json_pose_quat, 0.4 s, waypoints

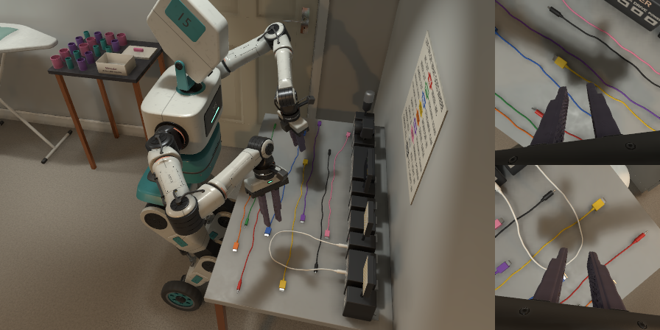R 413 -295 168, 20 -22 -96, -74 -68 0, 31. L 449 101 159, 21 20 -96, 68 -73 0, 29. Base. Camera 535 -1110 1159, -18 72 -68, 98 22 -2
{"right": {"position": [0.413, -0.295, 0.168], "rotation": [0.061, 0.905, -0.398, 0.136], "gripper": 0.031}, "left": {"position": [0.449, 0.101, 0.159], "rotation": [0.055, -0.920, -0.364, -0.137], "gripper": 0.029}, "base": [0.000, 0.000, 0.000]}

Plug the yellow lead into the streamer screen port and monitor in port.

{"right": {"position": [0.445, -0.360, 0.137], "rotation": [0.085, 0.811, -0.566, 0.122]}, "left": {"position": [0.464, 0.136, 0.134], "rotation": [0.081, -0.829, -0.539, -0.123]}}
